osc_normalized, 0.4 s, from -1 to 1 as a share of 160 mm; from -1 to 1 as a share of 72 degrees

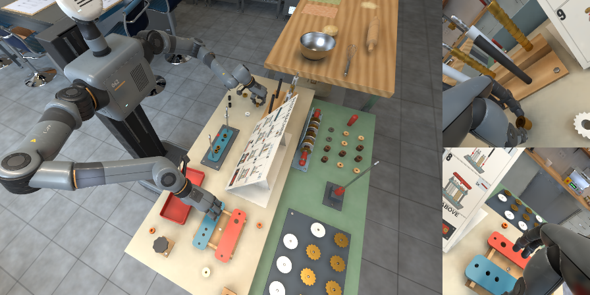R 624 -280 133, 0 -1 -100, 100 0 0, 70, tips 17 3 124, 28 90 125, 6 90 124, -16 90 121. L 586 381 26, -3 12 -99, -96 -27 0, 6, tips 16 -30 124, 25 -61 124, 6 -45 63, -13 -41 57. Base. Camera 799 -430 857, -27 46 -85, 89 44 -5

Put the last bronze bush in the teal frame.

[0.000, 0.000, 0.000, 0.000, 0.000, 0.000, -0.46, 0.000, 0.000, 0.000, 0.000, 0.000, 0.000, 0.000, 0.000, 0.000, 0.000, 0.000, 0.000, 0.005, -0.150, 0.299, 0.000, 0.000, 0.000, 1.00, 0.000, 0.000, 0.000, 0.000, 0.000, 0.000, 0.000, 0.000, 0.000, -0.001, -0.010, -0.010, 0.000, 0.000, 0.000]
